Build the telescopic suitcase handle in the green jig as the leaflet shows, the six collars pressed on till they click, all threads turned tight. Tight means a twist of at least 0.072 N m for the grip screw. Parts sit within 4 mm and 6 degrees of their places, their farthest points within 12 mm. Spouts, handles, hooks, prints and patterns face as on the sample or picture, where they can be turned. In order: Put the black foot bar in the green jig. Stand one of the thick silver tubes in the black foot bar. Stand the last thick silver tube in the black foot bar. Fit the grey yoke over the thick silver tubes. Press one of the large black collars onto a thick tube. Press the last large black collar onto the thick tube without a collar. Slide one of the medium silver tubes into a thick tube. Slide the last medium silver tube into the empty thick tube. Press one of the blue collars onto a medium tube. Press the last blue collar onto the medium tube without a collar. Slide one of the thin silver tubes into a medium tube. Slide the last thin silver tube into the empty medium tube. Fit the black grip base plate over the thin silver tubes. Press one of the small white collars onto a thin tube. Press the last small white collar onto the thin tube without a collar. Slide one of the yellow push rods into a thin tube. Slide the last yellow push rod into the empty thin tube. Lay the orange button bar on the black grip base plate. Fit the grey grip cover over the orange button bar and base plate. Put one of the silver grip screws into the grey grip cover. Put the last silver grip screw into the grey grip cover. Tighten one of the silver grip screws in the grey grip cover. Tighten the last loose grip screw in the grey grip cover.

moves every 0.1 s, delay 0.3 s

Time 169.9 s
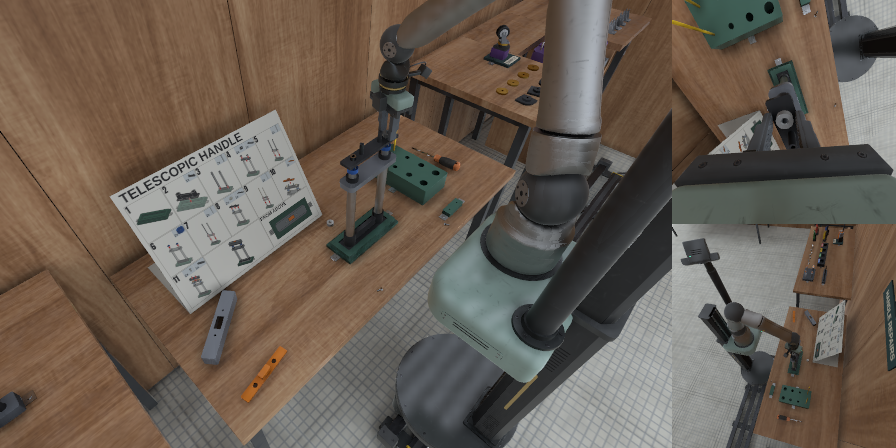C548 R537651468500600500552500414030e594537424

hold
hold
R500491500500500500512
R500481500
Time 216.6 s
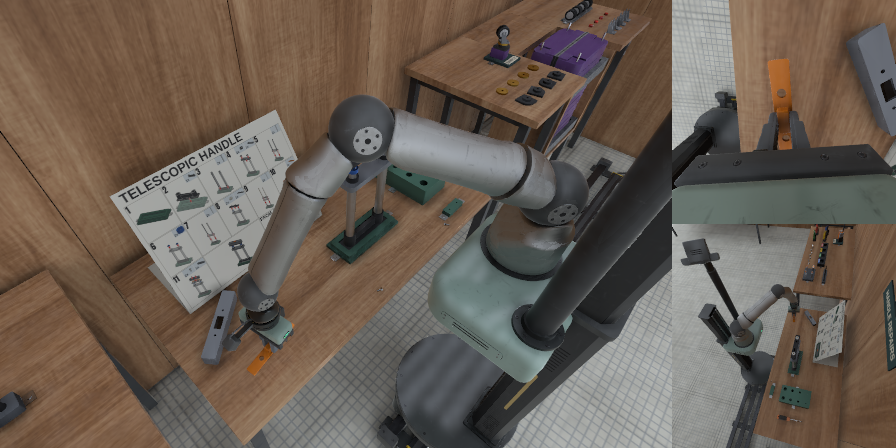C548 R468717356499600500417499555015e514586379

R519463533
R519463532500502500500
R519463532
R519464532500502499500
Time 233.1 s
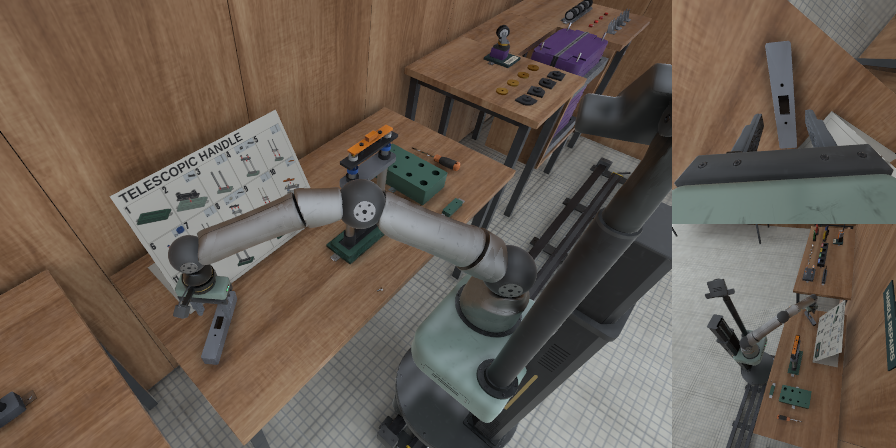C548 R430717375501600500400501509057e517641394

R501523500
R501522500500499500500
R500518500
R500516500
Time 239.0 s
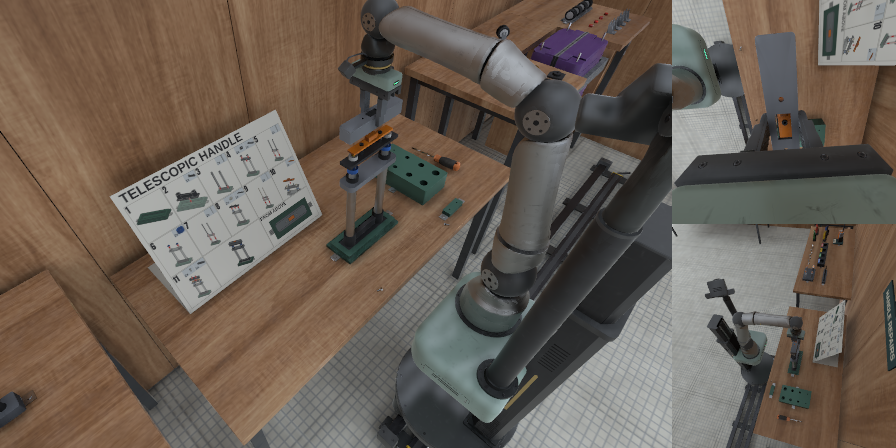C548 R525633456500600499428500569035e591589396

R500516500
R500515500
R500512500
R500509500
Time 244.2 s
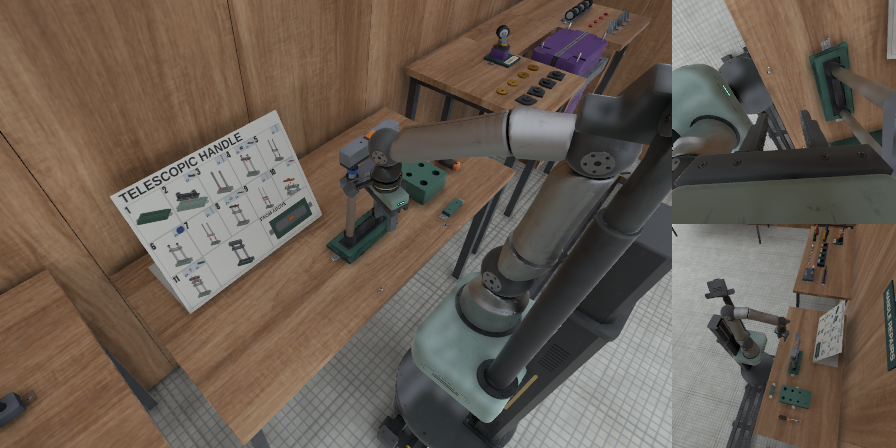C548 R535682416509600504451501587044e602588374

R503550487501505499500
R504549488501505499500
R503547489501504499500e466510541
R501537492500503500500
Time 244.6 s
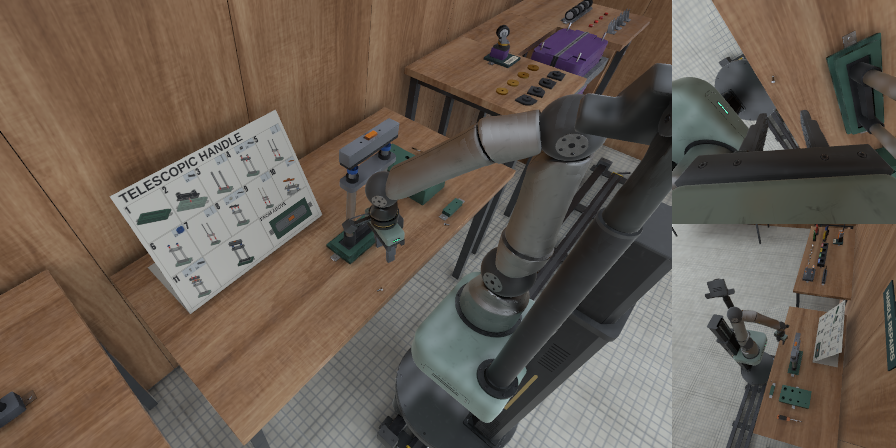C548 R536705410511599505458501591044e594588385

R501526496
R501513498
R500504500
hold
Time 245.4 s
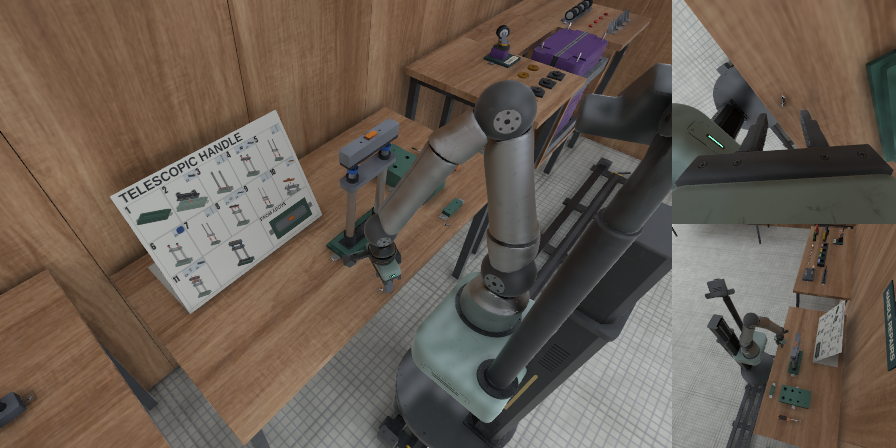C548 R537729405513599505464500593044e577593403

R500513500501503500500
R500513499
R500512499
R501507500
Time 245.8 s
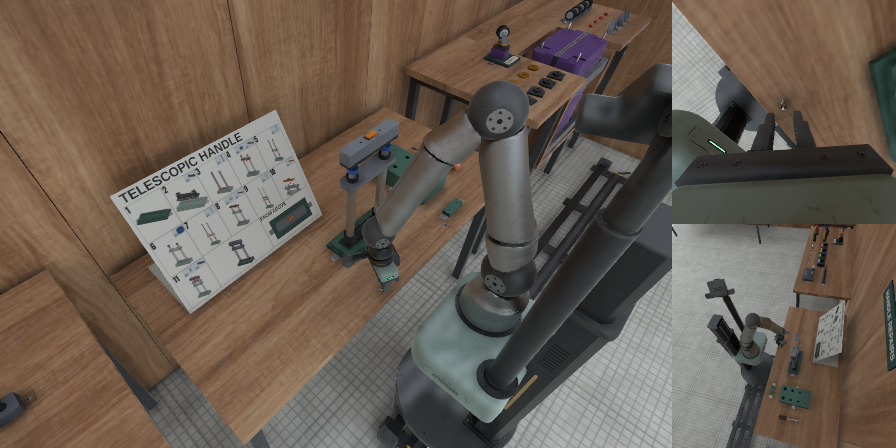C548 R537731405514599504469501595024e574595405

R500502500
R500500500
hold
R500500500499500500476
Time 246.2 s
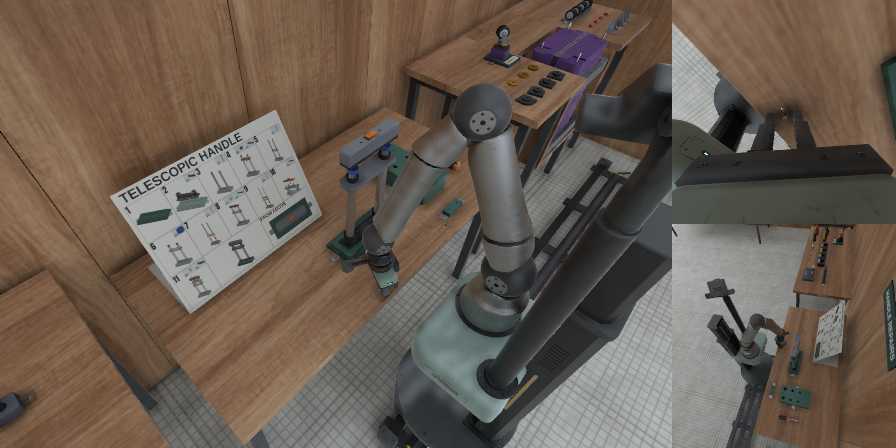C548 R537736405514599505470500595024e569597407

hold
hold
hold
hold
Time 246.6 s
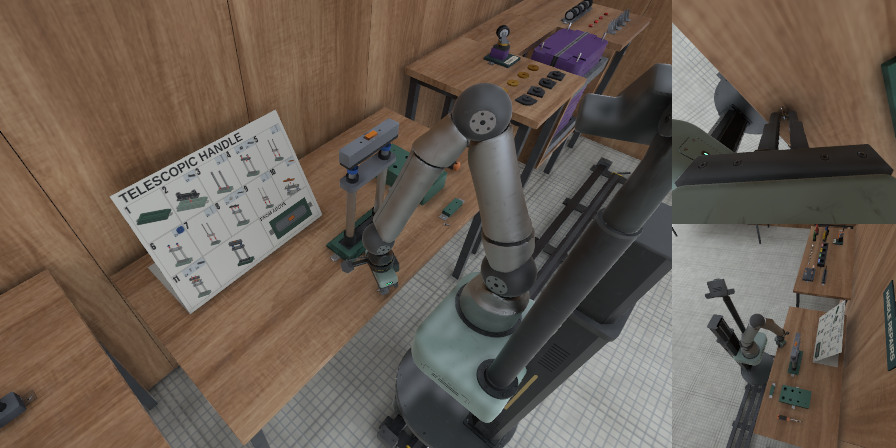C548 R537736405514599504470500595008e569597408

hold
R500489500501500500500
R499477501501499499500
R496468505504496496500
R493463510508492493500
R491459511510490491500
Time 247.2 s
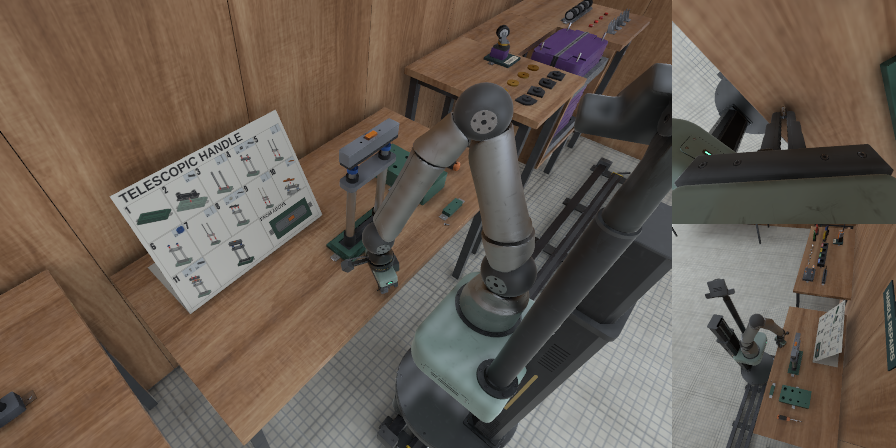C548 R537734405514599504470500595008e571596407

R490459512510489490500
R489459512510488490500
R489458513511488490500
R489458513511488490500
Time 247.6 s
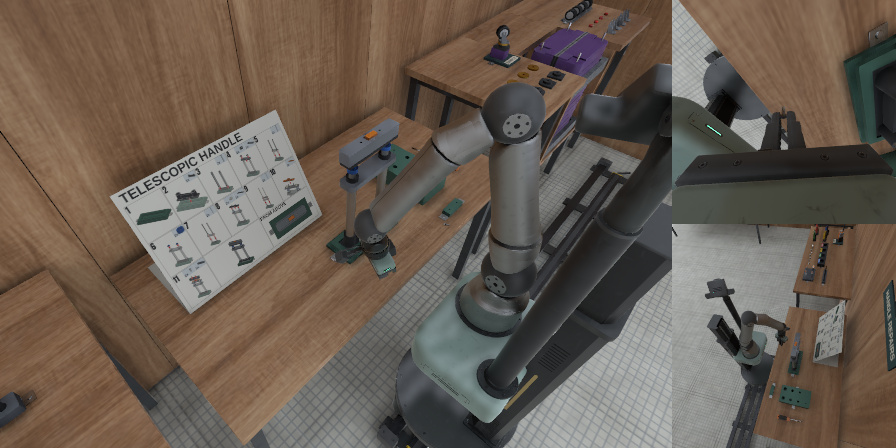C548 R534718408521596516460494591008e579592398

R489458513511489490500
R489458513511489490500
R488458513511488490500
R488458513511488490500
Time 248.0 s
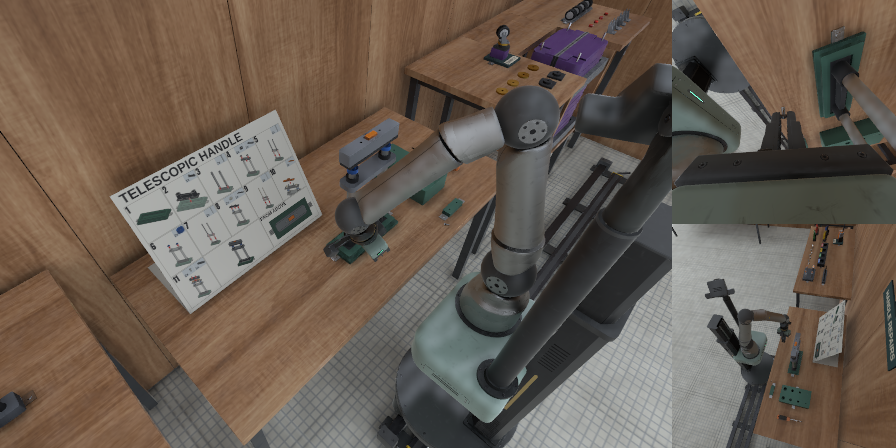C548 R530700414530589535443488581008e582590393

R488458513512488490500
R487457513512488490500
R487457512511488490500
R487457512511488490500
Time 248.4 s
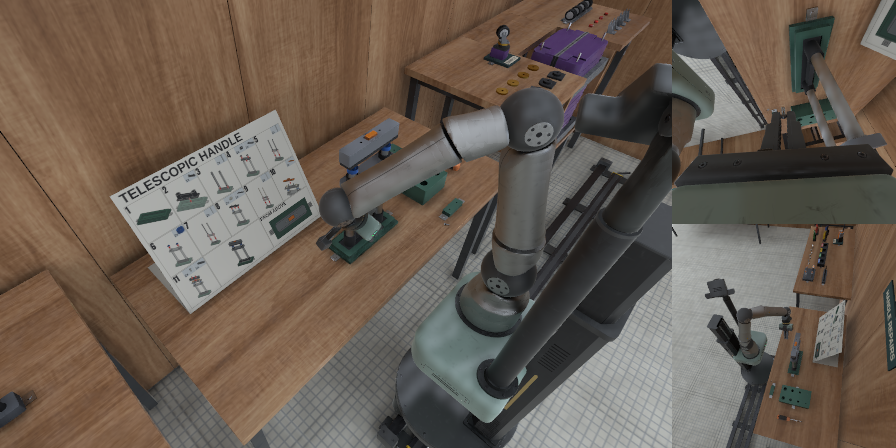C548 R525681419535577554428485568008e582590391

R486457512511488491500
R486457512511488491500
R486457513511489490500
R486457512512489490500
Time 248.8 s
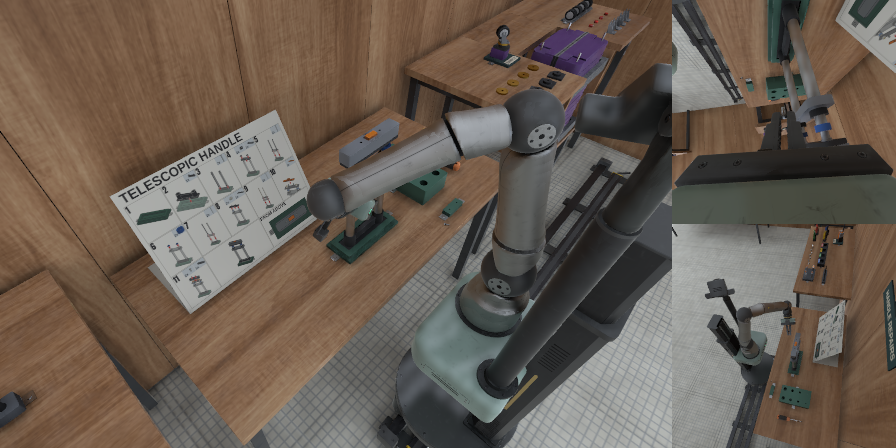C548 R519663424534562571415487551008e582590390

R487459512512488491500
R491464515512487492500
R496472519512488492500
R503484523512488494500
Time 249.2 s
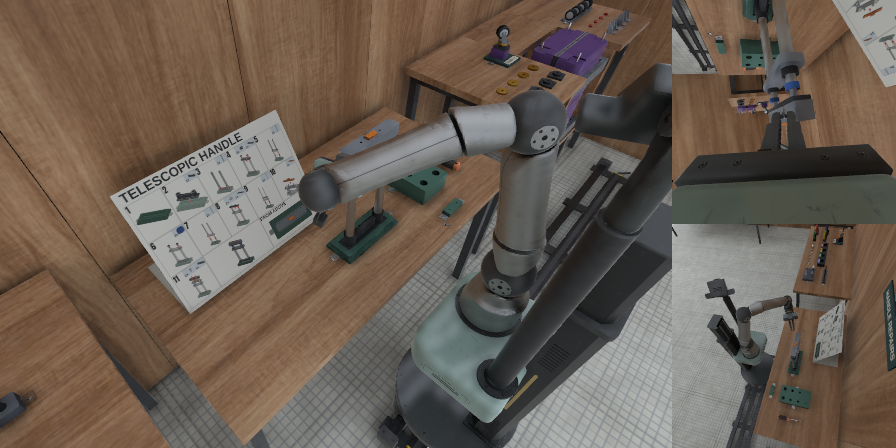C548 R513644429528545585407493535008e583590389

R509495526513487496500
R515503529513488498500
R516509529512489499500
R513513521508491499500
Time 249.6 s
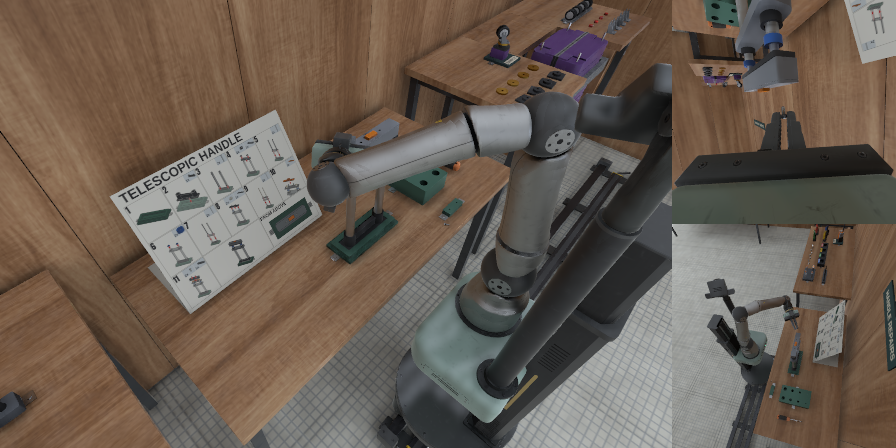C548 R512631437516526595401499516008e589589385

R508513511504495499500
R504509505502498500500
hold
R500500500
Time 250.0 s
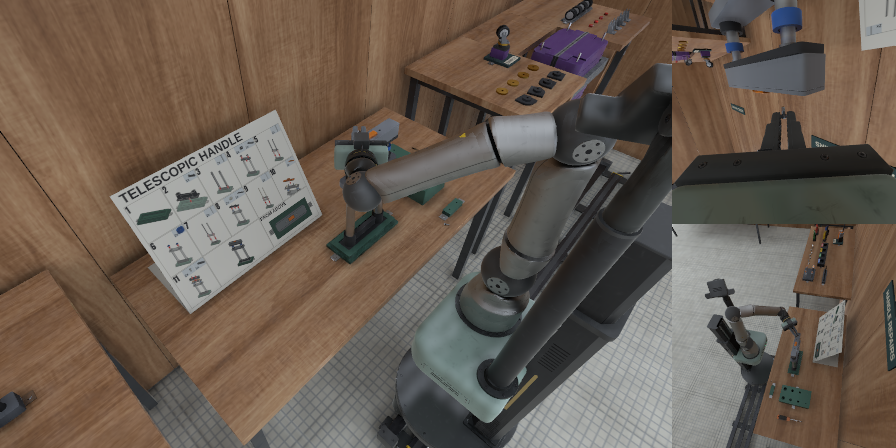C548 R518634448500509600400500500008e598588380

hold
hold
hold
R500502501
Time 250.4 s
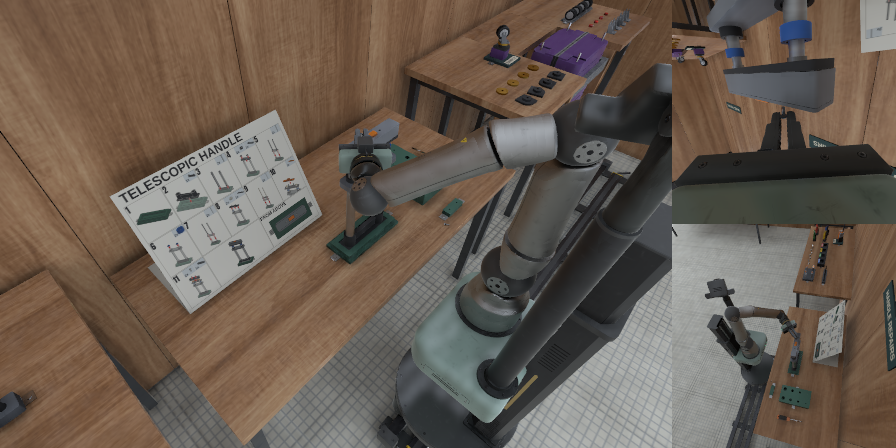C548 R519637450498507600400500498008e598588379

R500505501
R499506501
R499506501
R500505500
R501505500
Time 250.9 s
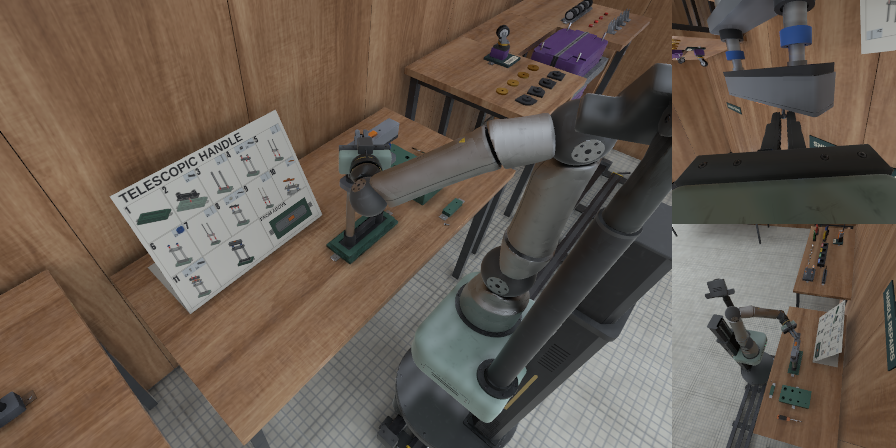C548 R519638450498507600400500498008e597588380

R500507500
R499500500
hold
hold
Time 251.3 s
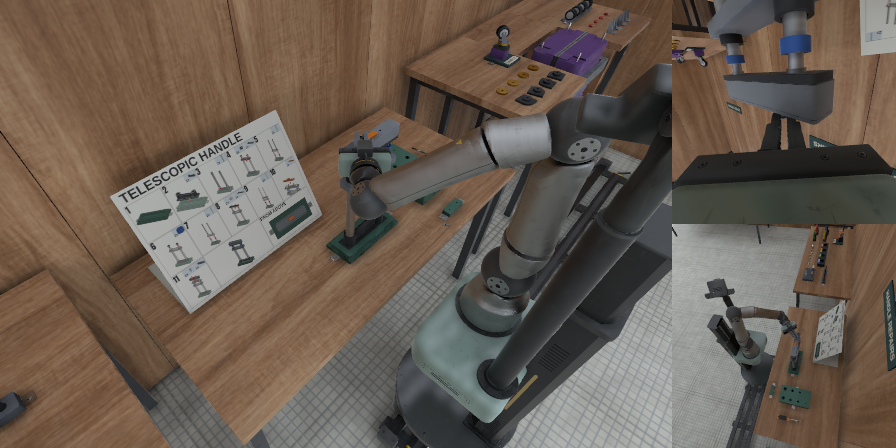C548 R519639450498505600400500498008e596588381

hold
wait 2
R500495500
R500491500
R501493500
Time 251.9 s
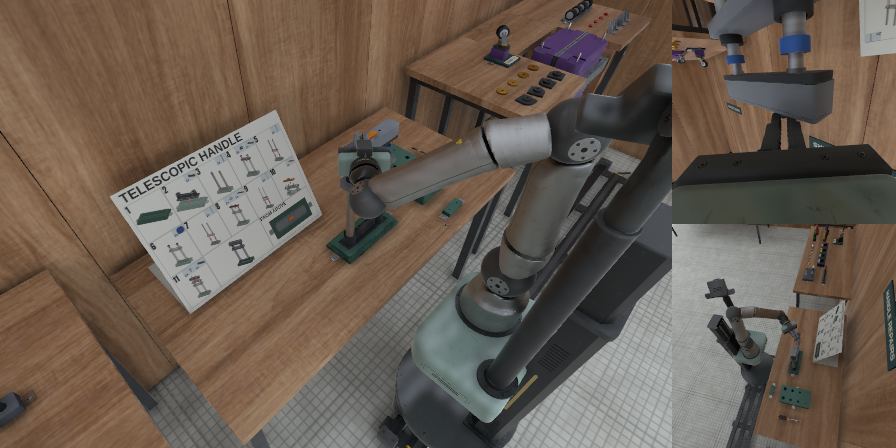C548 R519639450498507600400500498008e596588381

hold
hold
hold
hold
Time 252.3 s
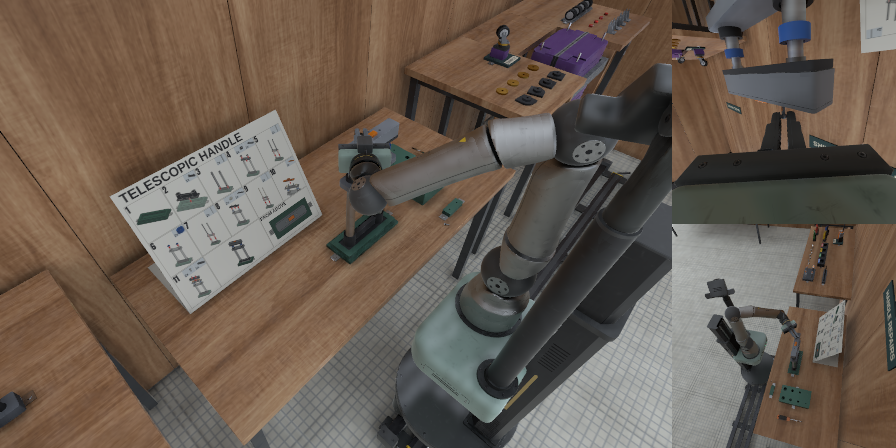C548 R519637450498507600400500498008e598588380

R500502500
R500504500
R500505500
R500506500
R500506500
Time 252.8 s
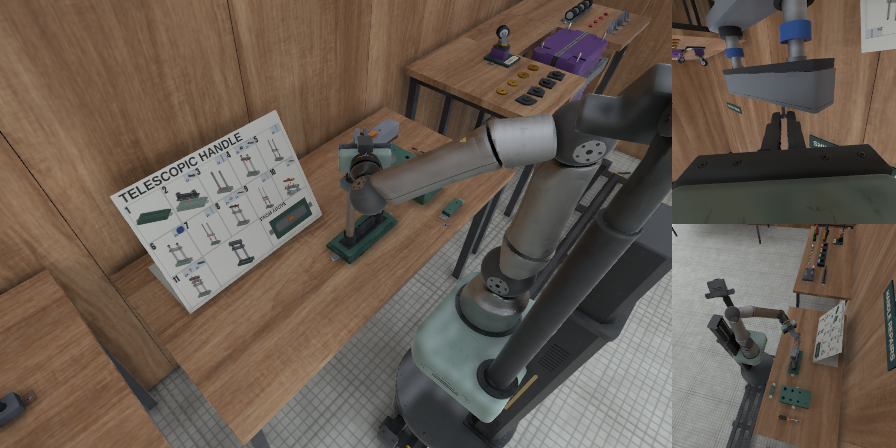C548 R519637450498507600400500498008e597588380

R500506500
R500506500
R500504500
R500502500
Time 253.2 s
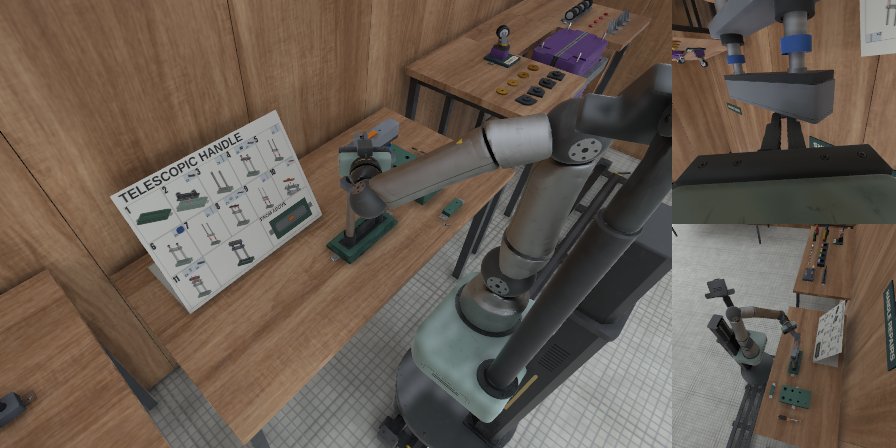C548 R519640450498507600400500498008e596588381

hold
hold
R500500500500500500510
R500500501500500500507
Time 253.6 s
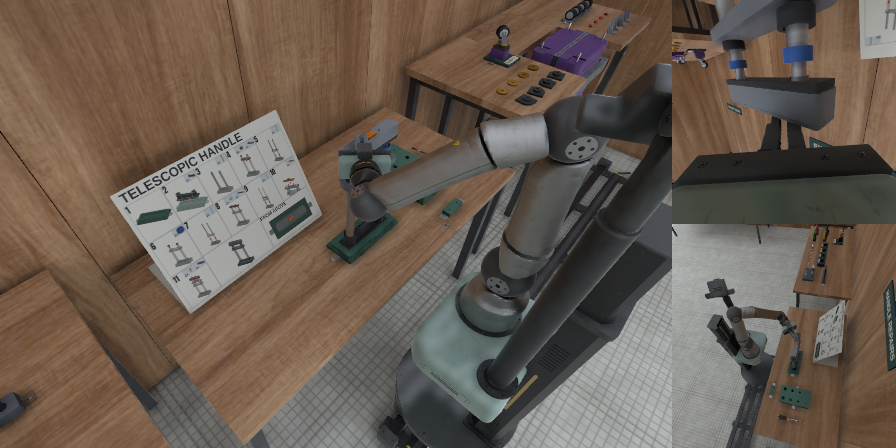C548 R519641450498507600400500498008e595588382

hold
R500501500
hold
hold
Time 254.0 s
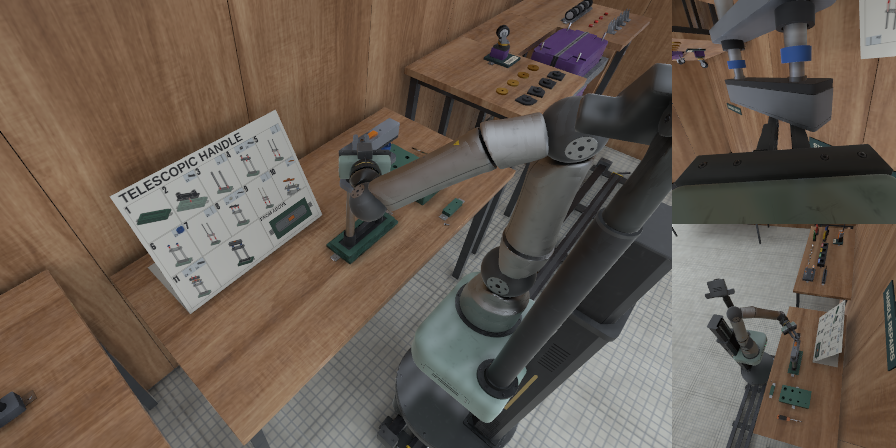C548 R519641450498507600400500498015e595588382

hold
hold
hold
R501491499
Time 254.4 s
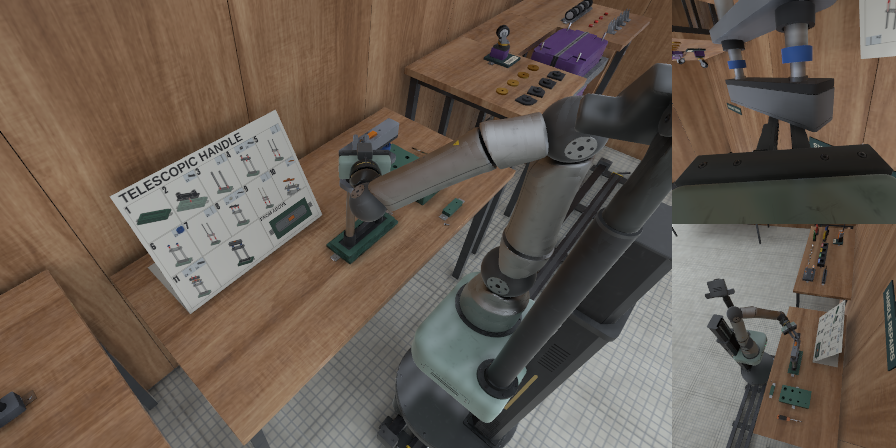C548 R519641450498506600400500498015e595588382

R503483496
R513484484
R523491472
R529495467
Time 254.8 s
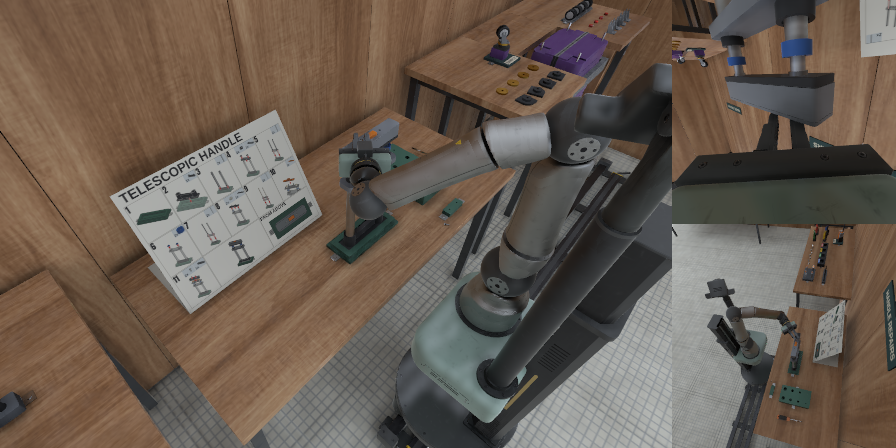C548 R519639450498506600400500498015e596588381

R528498468
R522499474
R515500482
R508500492e508501499
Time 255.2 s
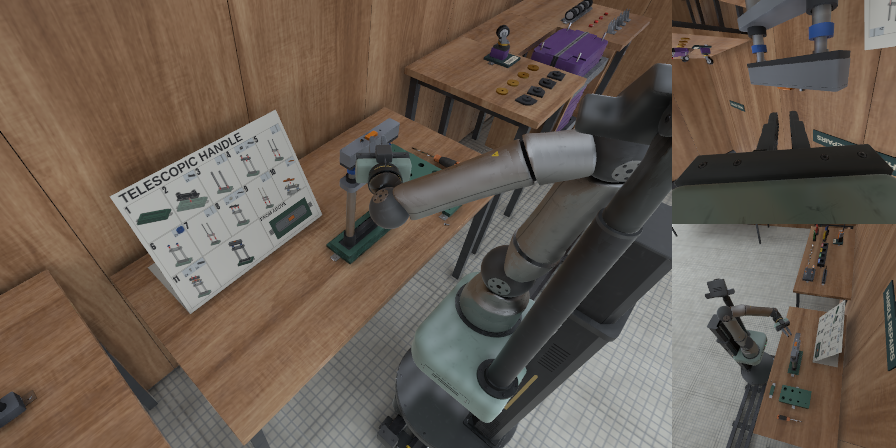C548 R529635438498506600400500497015e608589371

hold
hold
hold
R500500500
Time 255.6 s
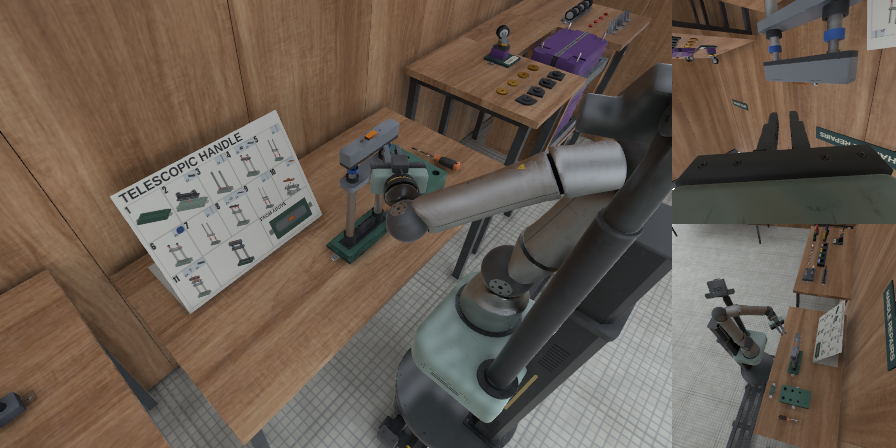C548 R535635432498507600400500498015e617590366

R500502501499501501500
R502505503498502503500
R504509508496503505500
R506515512494505508500
R508520515492508512500
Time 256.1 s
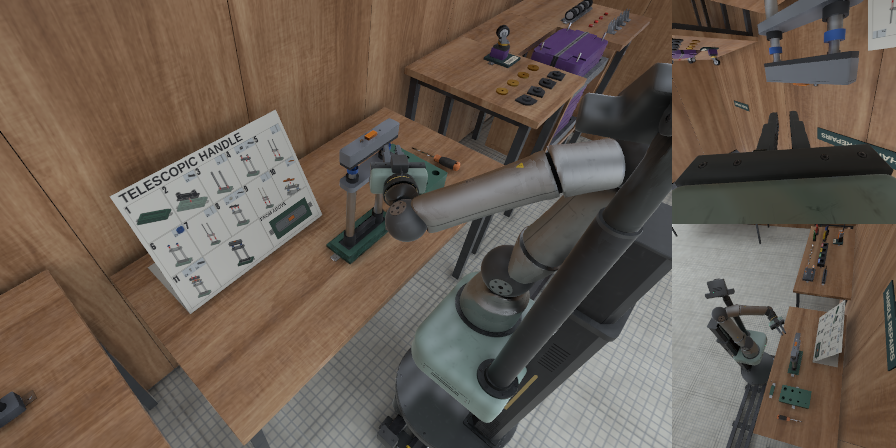C548 R535635432499508600400499499015e617590367

R512524517490511515500
R515528518489513519500
R517533519489516522500
R519537519488520524500
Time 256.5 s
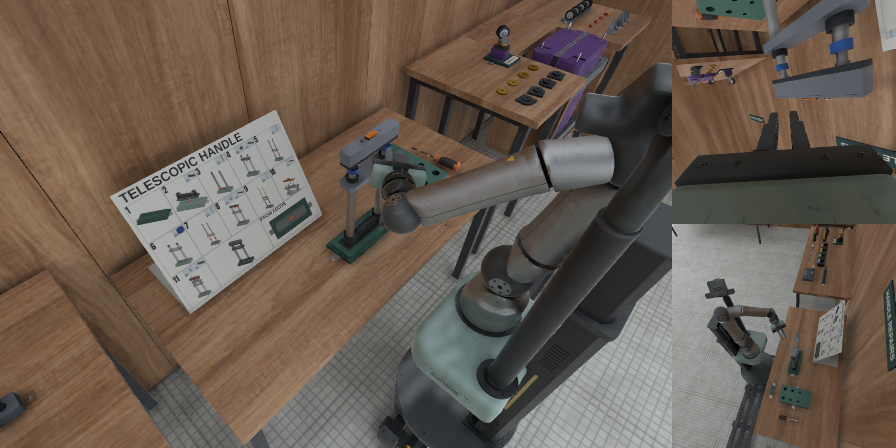C548 R538642438506518598402485509015e614590368

R522539518488524527500
R525541517489528529500e486499507
R526542514491531531500
R526543511493536532500
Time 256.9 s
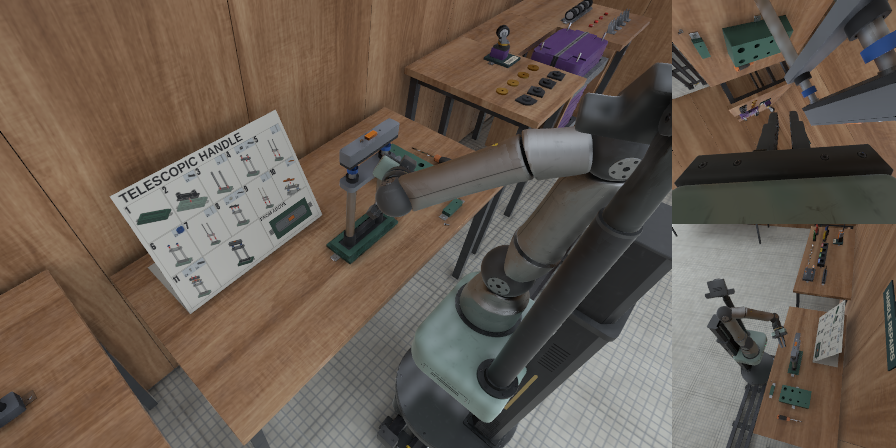C548 R546657446522540589419457539015e609589372

R526543508494540533500
R525542507496544532500
R524540504498548531500
R522538503500551530500
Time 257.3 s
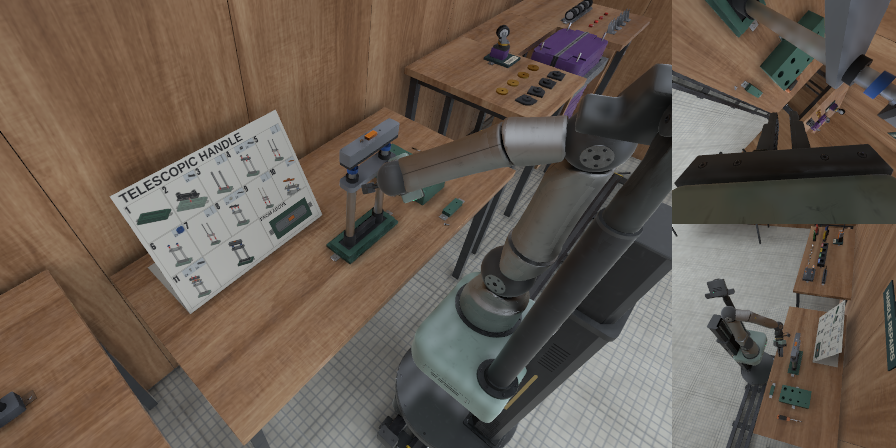C548 R557676452537564567475437574015e603588376

R520535502502554528500
R518533503503555526500
R516530504504556523500
R516527504505557520500
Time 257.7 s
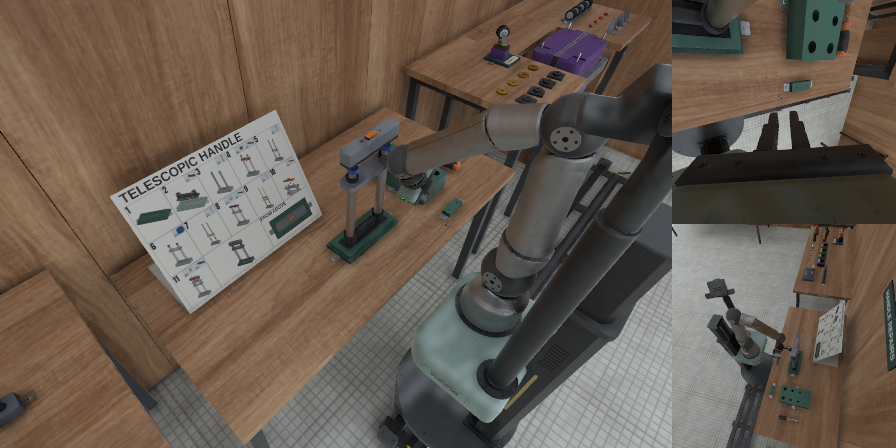C548 R568694454540585536558447561015e598588384

R514524506505557518500
R514521508505556516500
R514519510504554513500
R515517511504551511500
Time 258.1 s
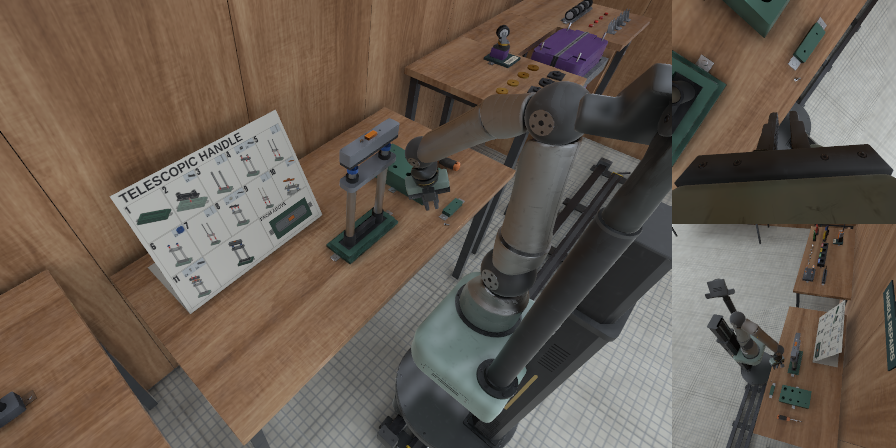C548 R575707456529595511595473487015e595589394

R515515511504547509500e506503517
R515513510503544508500
R515511510503540506500
R513510510503534505500
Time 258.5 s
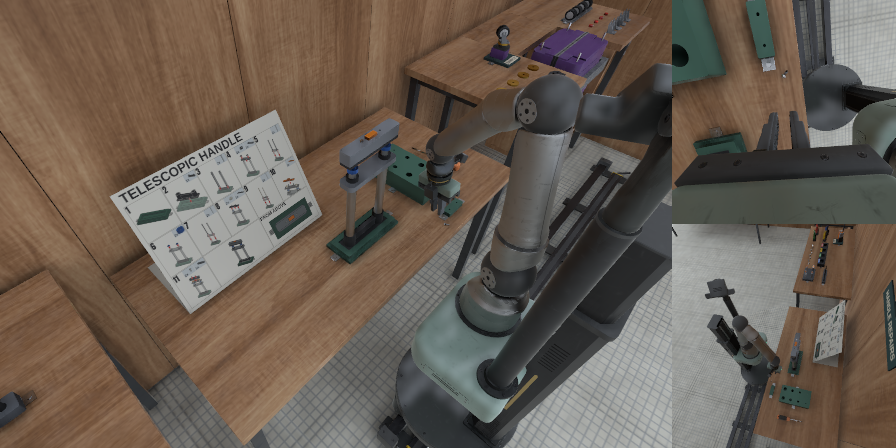C548 R582716461512599499552493415015e595590404

R512508508502529504500
R511506506501524503500
R509504505501518502500
R506503504501512501500
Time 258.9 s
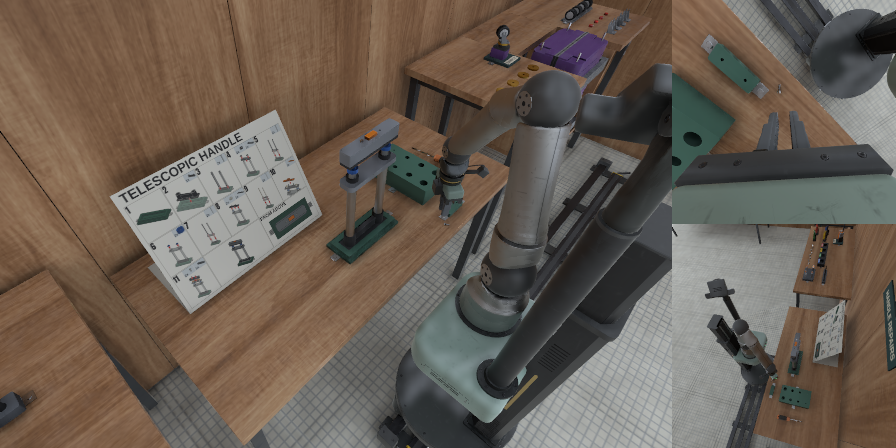C548 R587720465503600499505499400015e596591408

R503502502501506501500
hold
hold
R499505500499500496525
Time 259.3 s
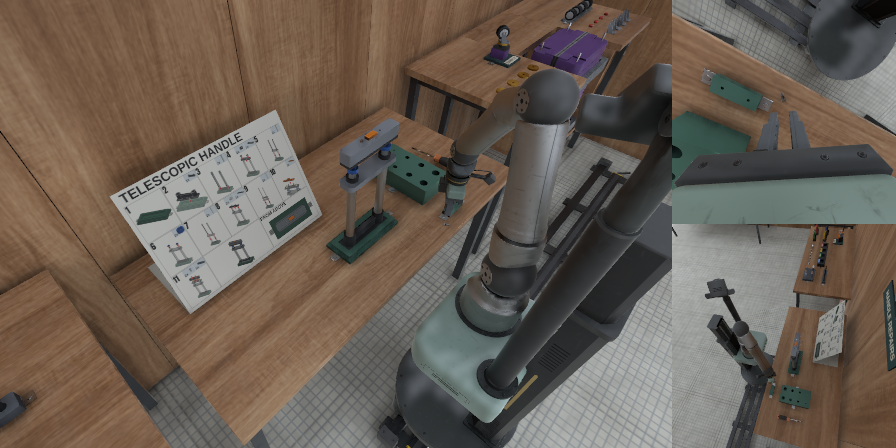C548 R591721467500600500480500402015e597592411

R499511500498500493500
R499516500499500493500
R501517500499500494500e493507518
R500512500
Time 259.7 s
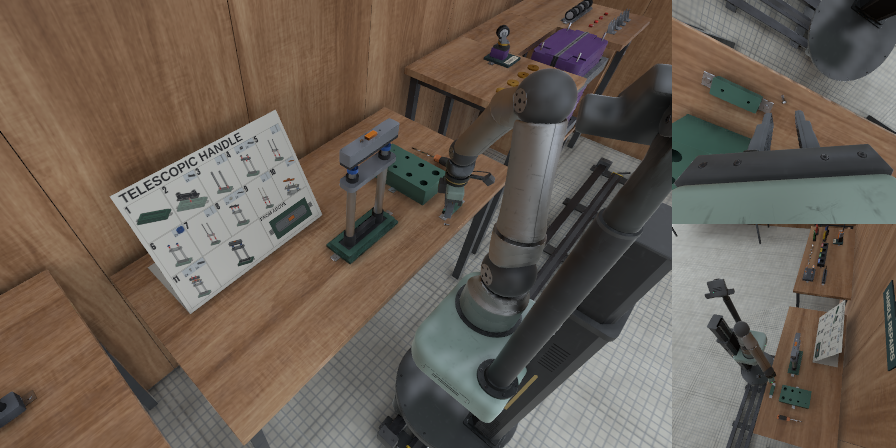C548 R591723467504600499480500402040e596592412

R500504500500500499500
hold
hold
hold
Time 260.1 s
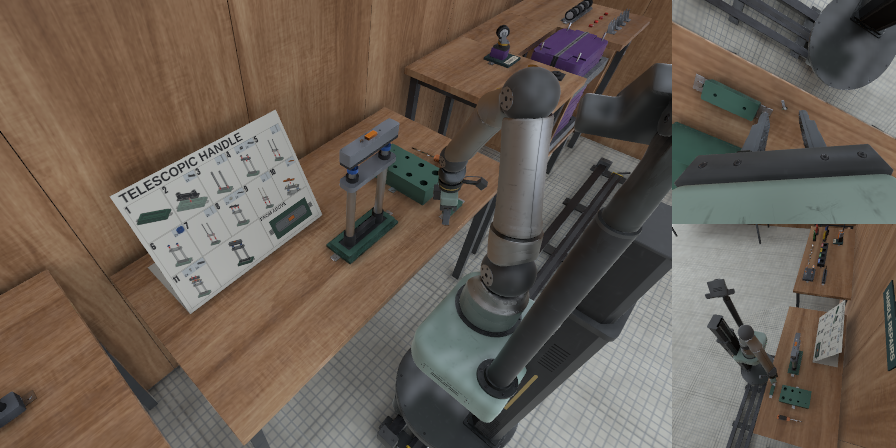C548 R591729467510599498480500402040e593595419

R500502499500496500477
R500505499500493500500
R500510499500493500500
R500513499500495500500
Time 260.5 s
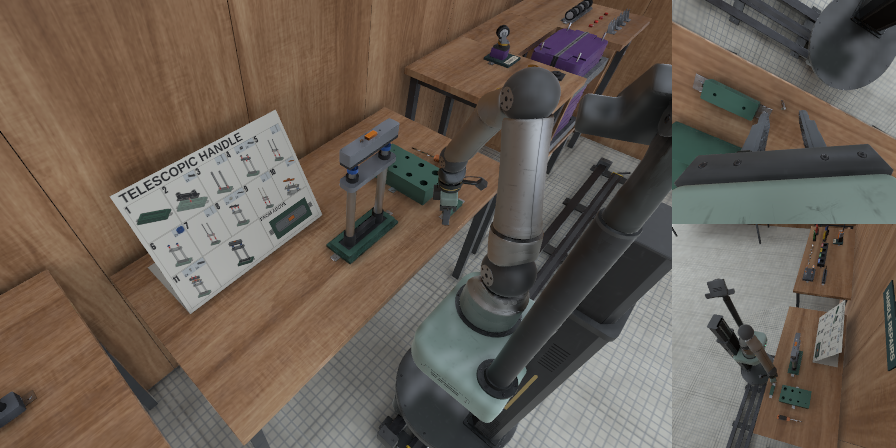C548 R591729467510599498481500402040e593595418

R500514499500497500500
R500513499
R500509500
hold
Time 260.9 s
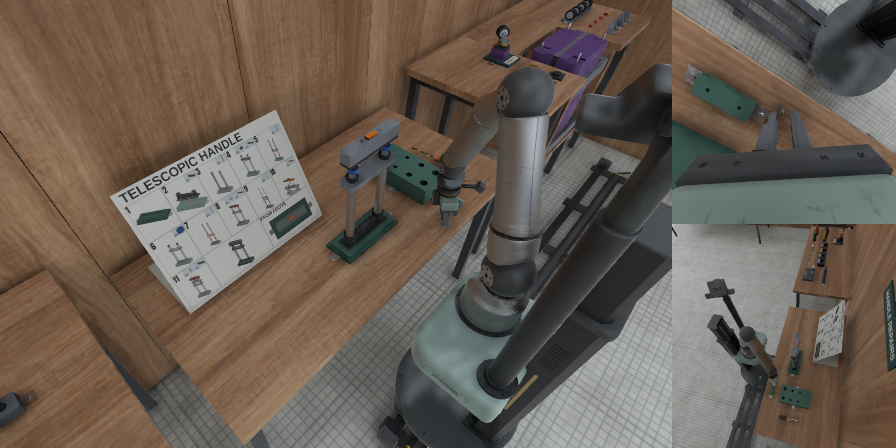C548 R591733466511599499490500401017e592596421

hold
hold
R500500500500500500483
hold
hold
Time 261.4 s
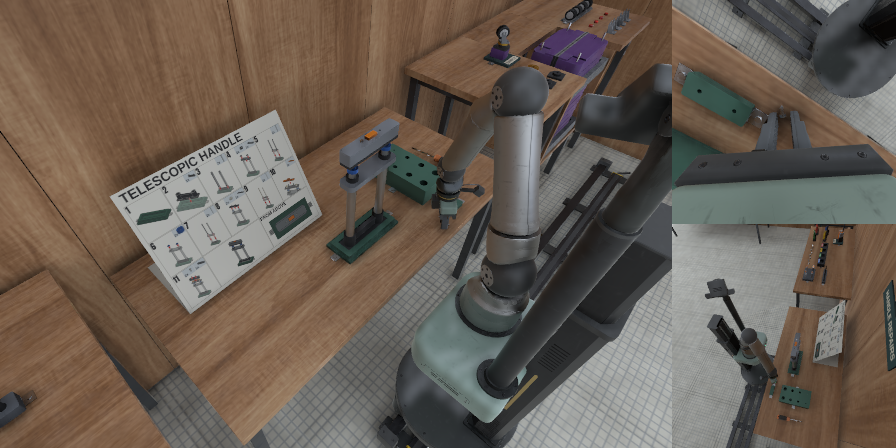C548 R591736466511599499490500400017e591598425

hold
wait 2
R500489500
R498476500500500502500
R490463499499498507500
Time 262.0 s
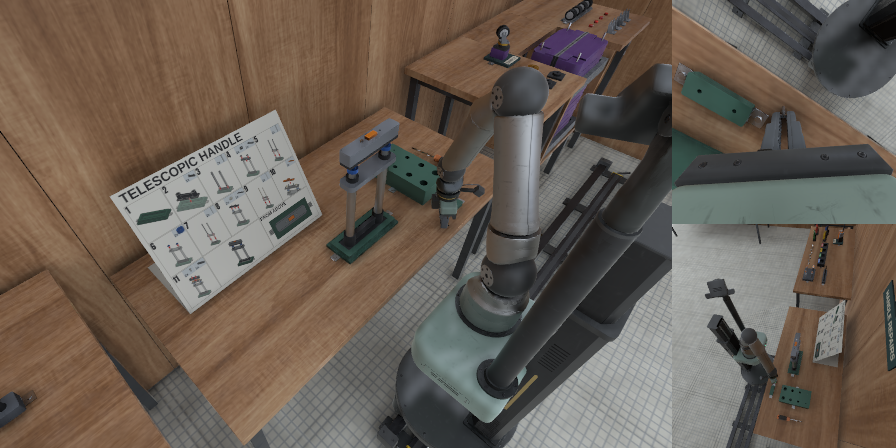C548 R591736466511599499490500400008e591598425

R482456499499497512500
R477451499499496516500
R475450500499496518500
R475450499498496518500
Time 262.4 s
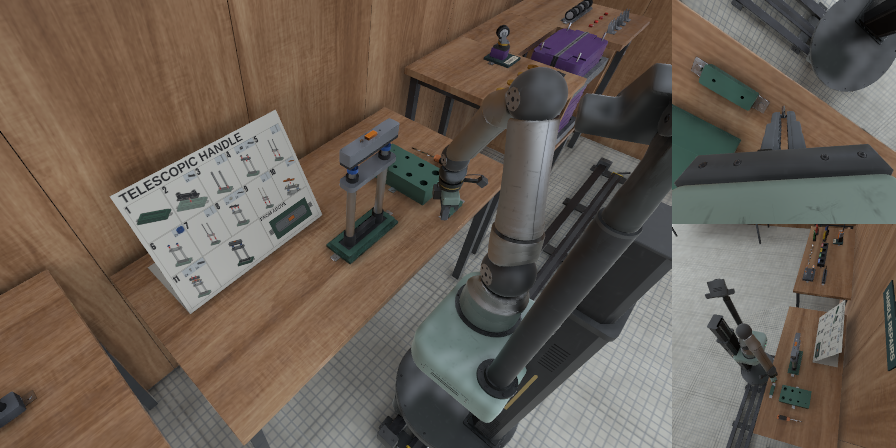C548 R588724466504600499492499400008e595594416

R475449499498496518500
R475449499498495518500
R475449499499495518500
R476448499499496518500
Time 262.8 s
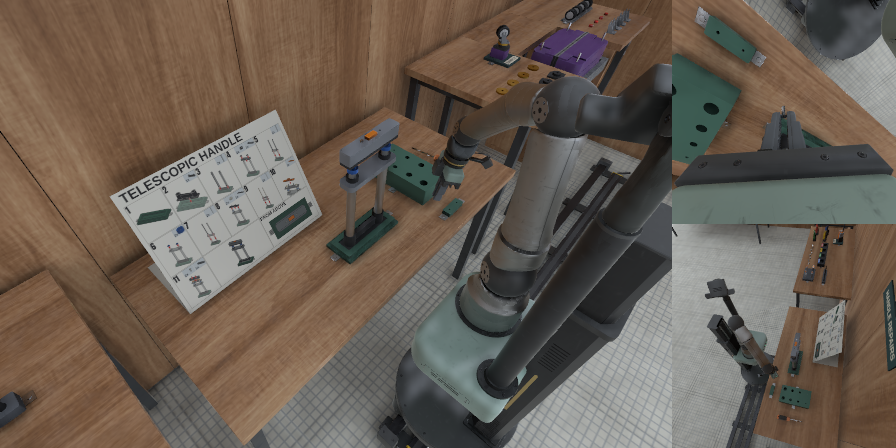C548 R576699465475597496500496400008e600589395

R476448499498496518500
R476448499498496518500
R476448499498496519500
R476447499498495519500
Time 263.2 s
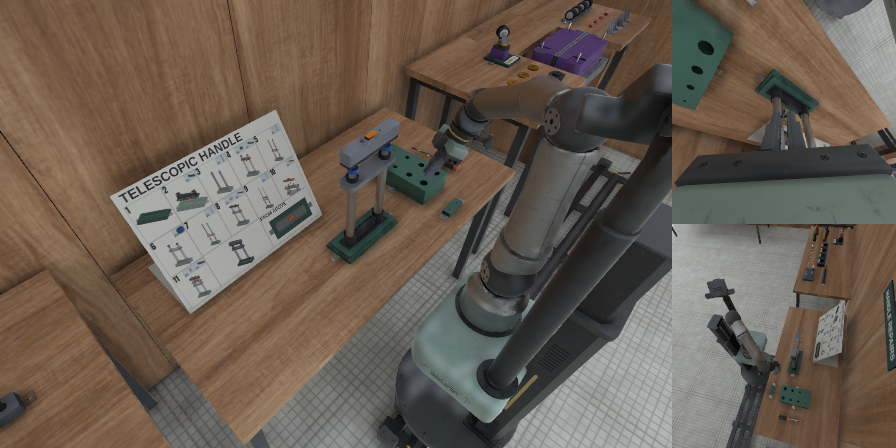C548 R566679464454588493507496400008e601588388

R476447500498495518500
R476447499498496518500
R476448498498496518500
R475452499498496518500
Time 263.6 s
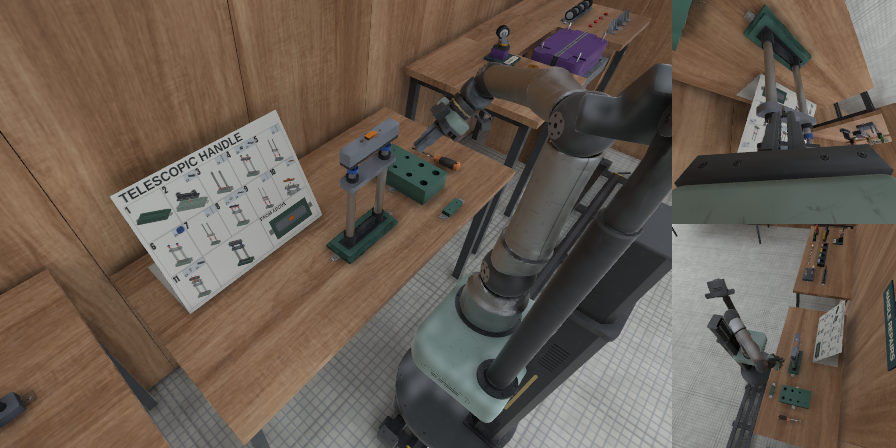C548 R556656464433573487515496401008e601588385

R472460499498496518500
R465482498497496518500
R461503498496496517500
R470514499496497512500
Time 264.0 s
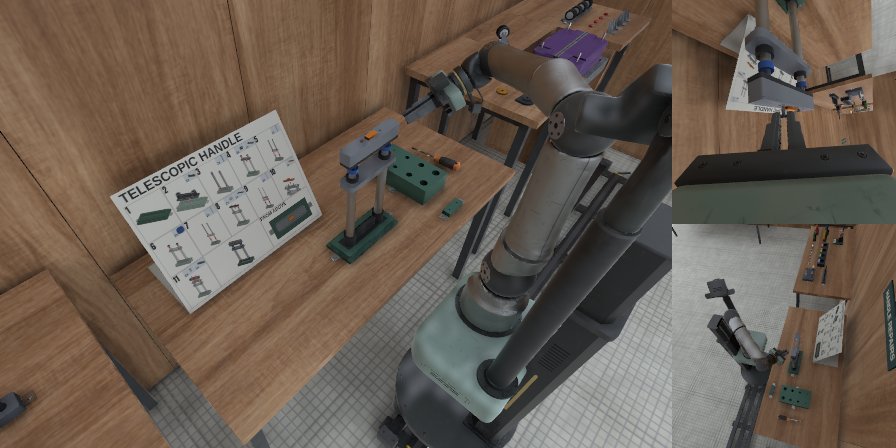C548 R545634463417552481522499402008e601588385

R482516500498498507500
R492511500
hold
hold
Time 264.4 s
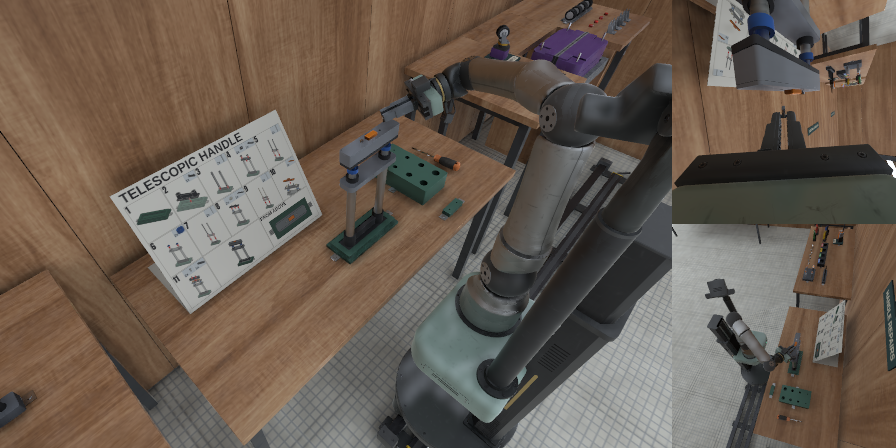C548 R531635462409533474528500404008e600588392

hold
hold
R500502499
R500505499
R500506499
